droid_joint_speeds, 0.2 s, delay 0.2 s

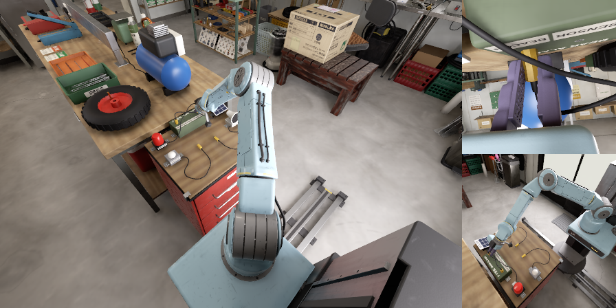R joints 48 64 32 83 25 -1 -66, 715 -295 828, 71 -1 -70, 2 100 1, 13. Torso joints 513. Camera -5 133 1494, 45 -42 -79, -68 -73 0

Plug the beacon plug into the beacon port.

[0.01, 0.03, 0.03, 0.00, -0.01, -0.06, -0.01, 0.67, 0.001]
